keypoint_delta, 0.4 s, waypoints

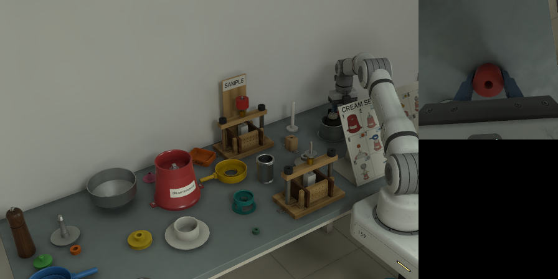R 507 1047 1865, 0 100 0, 98 0 18, 50. Base. Camera 1065, -3 52 85, 100 6 0

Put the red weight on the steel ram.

R500494500509500502490499498
